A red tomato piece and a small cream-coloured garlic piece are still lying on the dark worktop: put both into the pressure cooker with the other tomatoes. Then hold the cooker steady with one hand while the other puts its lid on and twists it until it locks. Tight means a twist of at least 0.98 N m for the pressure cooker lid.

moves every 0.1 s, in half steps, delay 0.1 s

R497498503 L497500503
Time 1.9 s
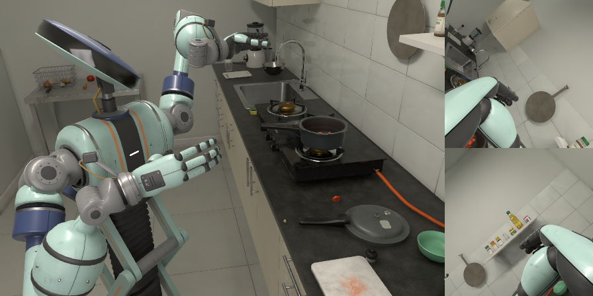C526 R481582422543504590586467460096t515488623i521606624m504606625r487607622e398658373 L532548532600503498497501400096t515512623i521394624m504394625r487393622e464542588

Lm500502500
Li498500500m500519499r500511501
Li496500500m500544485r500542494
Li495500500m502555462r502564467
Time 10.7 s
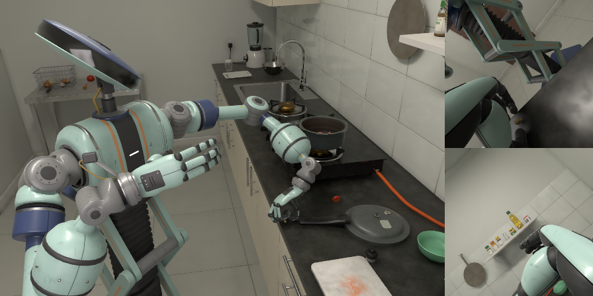C526 R481582422543504590586467460096t515488623i521606624m504606625r487607622e398658373 L548702508506594468598500519014t517473606i517432607m506456574r490460566e522623584

Li500505500
Li500505500
Lt500499500
Lt500498500i500504501
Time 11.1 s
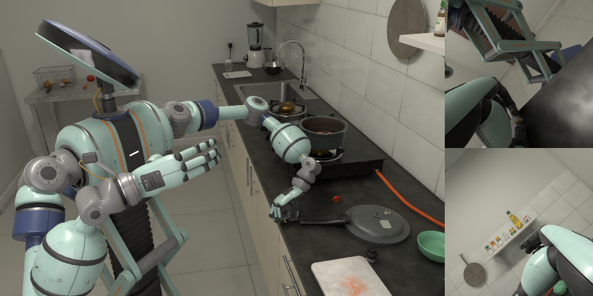C526 R481582422543504590586467460096t515488623i521606624m504606625r487607622e398658373 L548702508506594468598500519007t518469606i518437607m506457574r490460566e522623584

Lt500497500i500504501
Lt500497500i500504501
Lt500497500i500504500
Lt500497500i500505500
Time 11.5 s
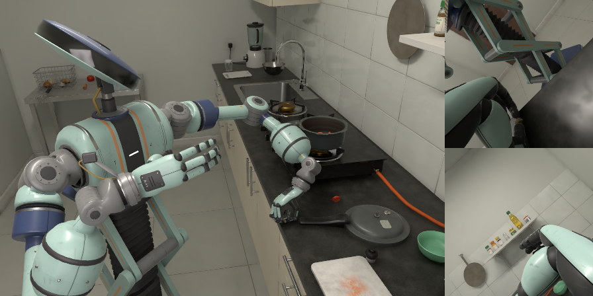C526 R481582422543504590586467460096t515488623i521606624m504606625r487607622e398658373 L547702508506594468598500519002t517466606i518441607m506457574r490460566e522623584

hold
Lt500498500i500504501
Lt500501500i500500501
Lt500499499i500502499m500500498r500500498
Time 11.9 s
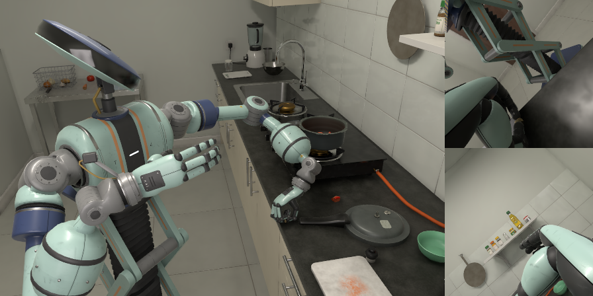C526 R481582422543504590586467460096t515488623i521606624m504606625r487607622e398658373 L547702508506594468598500519000t517464606i519445608m506457574r490460566e522623584

Lt501498498m500500497r500500497
Lt501496498i501504498m500500497
Li501503499m500500497r500500497
Lm500500497r500500497
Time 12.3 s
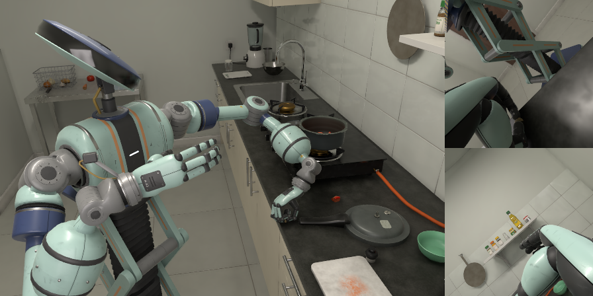C526 R481582422543504590586467460096t515488623i521606624m504606625r487607622e398658373 L548702508506594468598500519000t518464605i519445607m506456571r490460563e522623584

Lm500500497
Lm500500497r500500497
L499496504m500500497
L499484504r500499498
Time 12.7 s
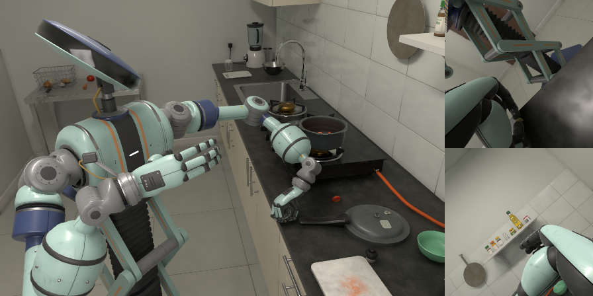C526 R481582422543504590586467460096t515488623i521606624m504606625r487607622e398658373 L548702508506594468598500519000t518464605i519445607m506456567r490460560e522623584

L497468503t500498500m500499498
L497456503t500499500i500501500m500499500r500498499
L506444511500494500500m500500501r500499501
L516428528500486500500m500500502
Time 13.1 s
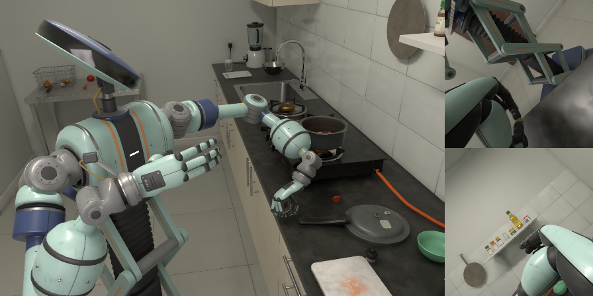C526 R481582422543504590586467460096t515488623i521606624m504606625r487607622e398658373 L548695508507594468598500520000t518464606i519445607m506456565r490458558e522621586

L526414542500478500500i500502499
L531404547500474502500
L532404550500472502500
L532404552500472500500
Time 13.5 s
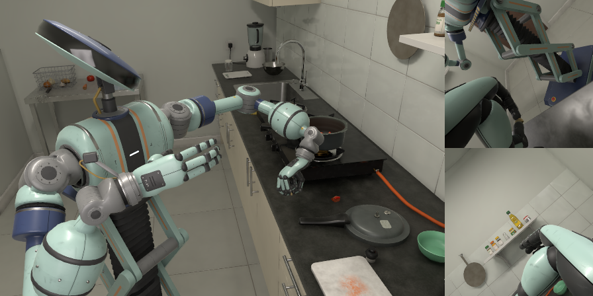C526 R481582422543504590586467460096t515488623i521606624m504606625r487607622e398658373 L554676517511594469593500536000t518464606i519445607m506456567r490458559e516614593

L534404552502472500500
L535404555502472502500
L535410559500470502500
L536418563500466500500
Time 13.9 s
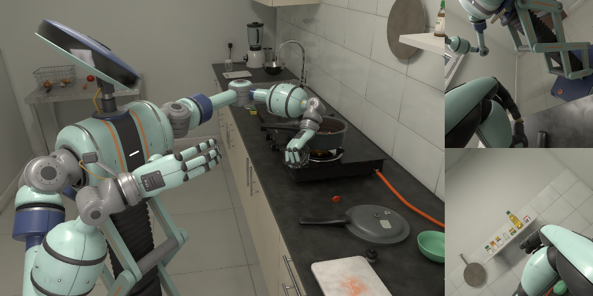C526 R481582422543504590586467460096t515488623i521606624m504606625r487607622e398658373 L562656528517595473583501555000t518464606i519445607m506456567r490458559e510609600

L537428567500464500500m500500501r500501501
L538438571502462500500
L536450573502462500500
L535460575500464500500
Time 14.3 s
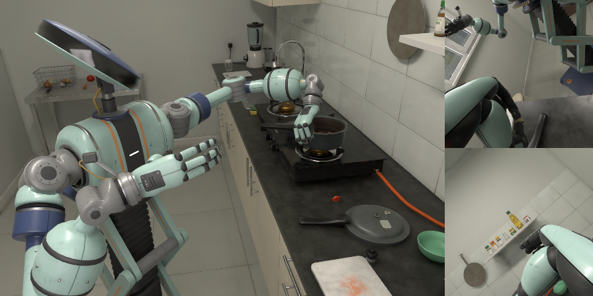C526 R481582422543504590586467460096t515488623i521606624m504606625r487607622e398658373 L571641543523595479565501576000t518464606i519445607m506456568r490459560e505606604

L535468575500464500500
L533474575500462500500
L533480575500462500500
L533486577502462500500
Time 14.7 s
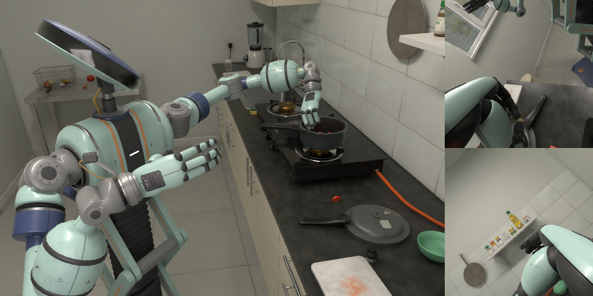C526 R481582422543504590586467460096t515488623i521606624m504606625r487607622e398658373 L579634560528595486541501591000t518464606i519445607m506456568r490459560e501605606

L531492576502462500500
L531492576500462500500
L533494577500462500500e525512487
L533498577502462500500
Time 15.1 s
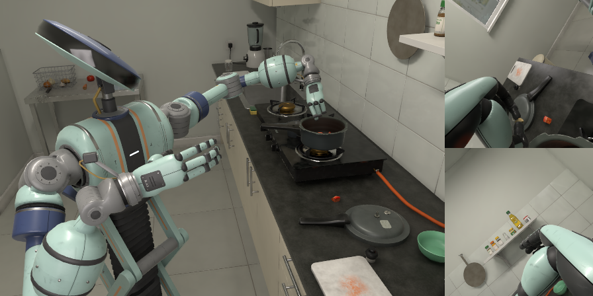C526 R481582422543504590586467460096t515488623i521606624m504606625r487607622e398658373 L587632577530595495514501599000t518464606i519445607m506456568r490459560e499604607

L533506575502462500500
L534526573502464500500
L529546564500468500500t501498499i500503499
L521564547500476500500t501497499m500500499r500499499
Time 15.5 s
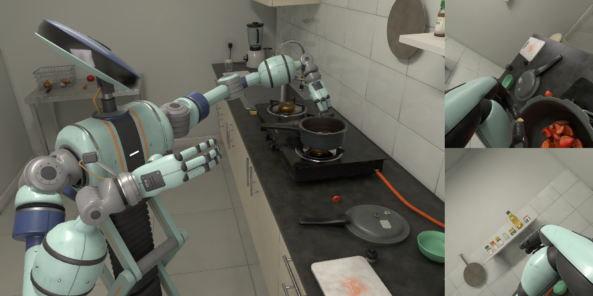C526 R481582422543504590586467460096t515488623i521606624m504606625r487607622e398658373 L594636593529596503486501599000t518464606i519445607m506456568r490459560e500605607

L515574536502482500500
L509574524502488498500m500500498r500499498
L507564516500492498500m500500499r500500499
L502552509500494500500
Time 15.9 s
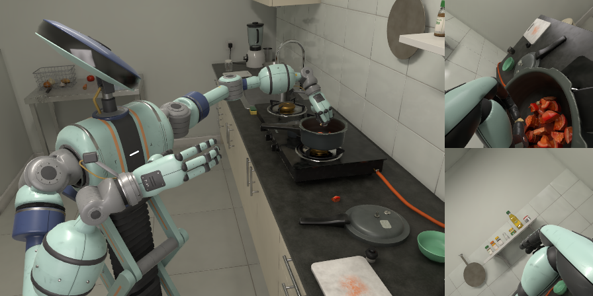C526 R481582422543504590586467460096t515488623i521606624m504606625r487607622e398658373 L597652600528596507474500597000t518464606i519446608m506456566r490458559e500605607

L499534504
L497514503t500498499m500500501
L498502502r500500501
hold
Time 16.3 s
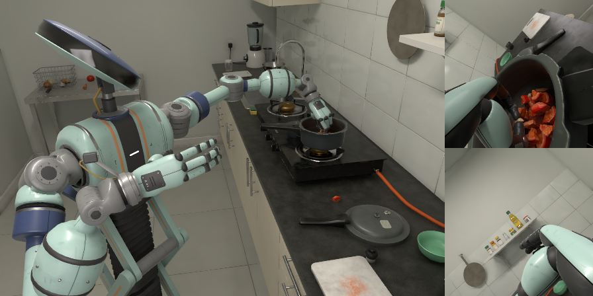C526 R481582422543504590586467460096t515488623i521606624m504606625r487607622e398658373 L598658601528596508472500596000t518464606i519446608m506456566r490458559e501606606

Lm500500501
hold
Li500502499
Lt500499500i500501500
Lt500501500i500499500m500500499
hold
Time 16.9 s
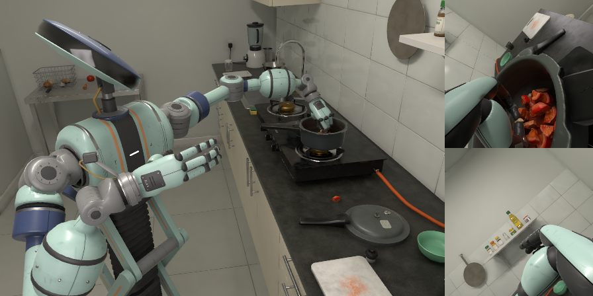C526 R481582422543504590586467460096t515488623i521606624m504606625r487607622e398658373 L598658601528596508473500596000t518464606i519445608m506456567r490458560e501606606

Lt500501500
Lt500501500i500499500
Lt500503500i499497500
Lt500507501i499492500m500500502r500501502
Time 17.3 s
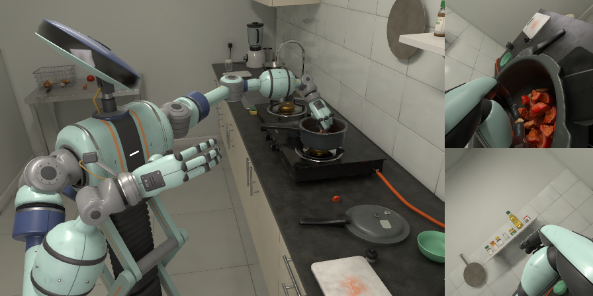C526 R481582422543504590586467460096t515488623i521606624m504606625r487607622e398658373 L598658601528596508473500596000t518466606i519444608m506456566r490458560e501606606

Lt500509500i499489500r500501504
Lt499511501i498488500m500500502r500501505
Lt499511500i499489500m500500505
Lt498511502i498489500m500500505r500501502
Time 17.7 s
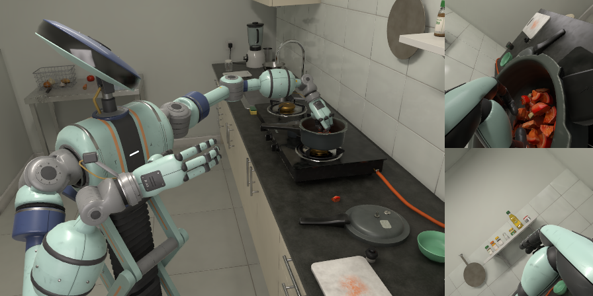C526 R481582422543504590586467460096t515488623i521606624m504606625r487607622e398658373 L598658601528596508473500596015t517475607i517433608m506456568r490459563e501606606

Lt499507501i499492500m500500505r500500501
Lt499503500r500500501
hold
hold
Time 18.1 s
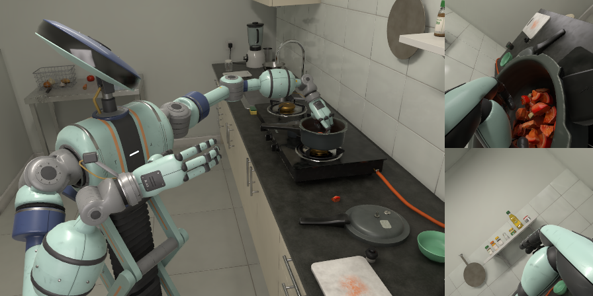C526 R481582422543504590586467460096t515488623i521606624m504606625r487607622e398658373 L598658601528596508473500596031t516485608i516422608m506456574r490460566e501606606

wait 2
L496498501
L496482501
L496462501
L498434500
